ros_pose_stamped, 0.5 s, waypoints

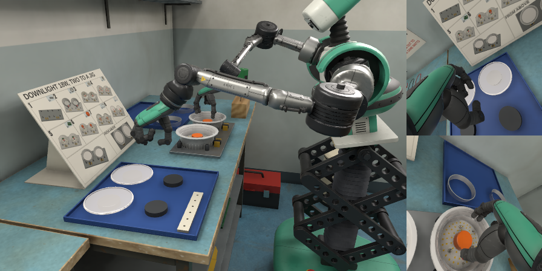R 563 -20 857, 4 -5 -100, 87 -50 6, 68, tips 15 5 124, 24 89 126, 7 88 125, -10 40 64, -22 39 58. L 590 469 904, -1 0 -100, -98 -18 1, 14, tips 17 -26 106, 18 -68 108, 6 -44 74, -10 -40 66, -21 -39 59. Base. Camera 279 1168 1229, 22 -91 -36, -97 -24 0
right_pose: {position: {x: 0.5632, y: -0.0197, z: 0.8571}, orientation: {x: 0.865, y: 0.500, z: 0.007, w: 0.031}}
right_gripper: {position: 0.0682}
right_thumb: {thumb_x: 0.0149, thumb_y: 0.0054, thumb_z: 0.1243}
right_index: {index_x: 0.0238, index_y: 0.0886, index_z: 0.1256}
right_middle: {middle_x: 0.0068, middle_y: 0.0885, middle_z: 0.1254}
right_ring: {ring_x: -0.0103, ring_y: 0.0404, ring_z: 0.0642}
right_little: {little_x: -0.0218, little_y: 0.0387, little_z: 0.0580}
left_pose: {position: {x: 0.5903, y: 0.4686, z: 0.9045}, orientation: {x: 0.767, y: -0.642, z: -0.001, w: 0.004}}
left_gripper: {position: 0.0144}
left_thumb: {thumb_x: 0.0173, thumb_y: -0.0264, thumb_z: 0.1063}
left_index: {index_x: 0.0177, index_y: -0.0681, index_z: 0.1077}
left_middle: {middle_x: 0.0061, middle_y: -0.0435, middle_z: 0.0742}
left_ring: {ring_x: -0.0097, ring_y: -0.0403, ring_z: 0.0658}
left_little: {little_x: -0.0211, little_y: -0.0393, little_z: 0.0594}
base: {forward: 0.0000, left: 0.0000, turn_left: 0.000}

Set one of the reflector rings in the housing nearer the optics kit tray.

right_pose: {position: {x: 0.6723, y: -0.0351, z: 0.8656}, orientation: {x: 0.865, y: 0.501, z: 0.002, w: 0.025}}
right_gripper: {position: 0.0792}
right_thumb: {thumb_x: 0.0145, thumb_y: -0.0004, thumb_z: 0.1241}
right_index: {index_x: 0.0236, index_y: 0.0940, index_z: 0.1254}
right_middle: {middle_x: 0.0068, middle_y: 0.0942, middle_z: 0.1253}
right_ring: {ring_x: -0.0103, ring_y: 0.0408, ring_z: 0.0653}
right_little: {little_x: -0.0216, little_y: 0.0388, little_z: 0.0586}
left_pose: {position: {x: 0.5911, y: 0.4686, z: 0.9040}, orientation: {x: 0.766, y: -0.643, z: 0.000, w: 0.004}}
left_gripper: {position: 0.0154}
left_thumb: {thumb_x: 0.0172, thumb_y: -0.0257, thumb_z: 0.1060}
left_index: {index_x: 0.0173, index_y: -0.0683, index_z: 0.1075}
left_middle: {middle_x: 0.0061, middle_y: -0.0434, middle_z: 0.0737}
left_ring: {ring_x: -0.0098, ring_y: -0.0403, ring_z: 0.0653}
left_little: {little_x: -0.0208, little_y: -0.0394, little_z: 0.0594}
base: {forward: -0.0001, left: 0.0000, turn_left: 0.000}
